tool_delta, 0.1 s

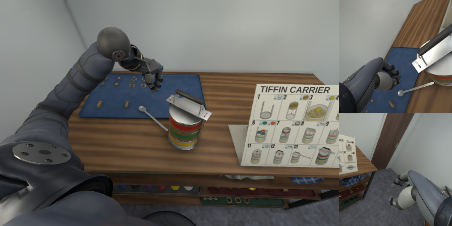R 555 218 -215, 18 94 30, 85 -30 43, 26, tips 15 26 124, 24 67 125, 6 67 125, -10 40 66, -21 39 59. L -57 343 424, -2 100 4, -61 2 -79, 0, tips 15 -42 124, 24 -52 125, 7 -51 126, -10 -40 63, -21 -39 57. Head 30 49. Camera 542, 0 75 66, 100 0 0

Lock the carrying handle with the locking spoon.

R500500500500500500500t500500500i500499500m500500501r500500500l500500500 L498497510499501503500t500497499i500502499m500502499r500500499l500499499
